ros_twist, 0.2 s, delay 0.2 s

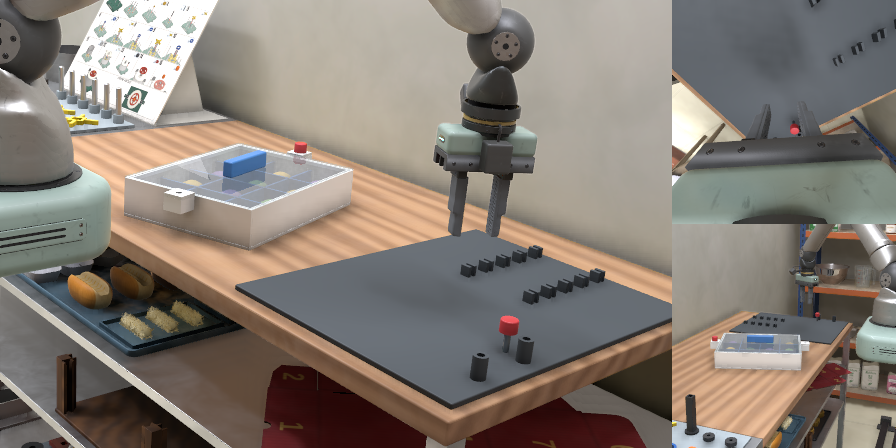R 473 -349 130, -1 1 -100, 88 -48 -1, 38. Base. Camera -457 -1086 499, 65 69 -31, 74 -66 8

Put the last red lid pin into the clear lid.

twist: {linear: {x: -0.058, y: -0.168, z: -0.065}, angular: {x: 0.00, y: 0.00, z: 0.22}}
gripper: {position: 0.038}
cmd_vel: {linear: {x: 0.000, y: 0.000}, angular: {z: 0.00}}
